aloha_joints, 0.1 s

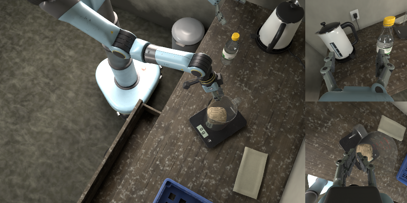R joints 43 -8 63 -6 -79 -27, 689 -165 1049, 45 3 -89, 46 -86 20, 4. L joints 1 10 101 31 -30 141, 585 248 1055, 93 -21 -29, -29 -91 -28, 104. Torso joints 625. Camera 706 -618 2099, -22 28 -93, 87 48 -7
[0.010, 0.174, 1.760, 0.539, -0.522, 2.468, 1.00, 0.742, -0.135, 1.103, -0.102, -1.376, -0.471, 0.04, 0.625]

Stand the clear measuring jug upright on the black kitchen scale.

[0.010, 0.175, 1.761, 0.543, -0.522, 2.465, 1.00, 0.784, -0.145, 0.996, -0.095, -1.305, -0.499, 0.00, 0.626]
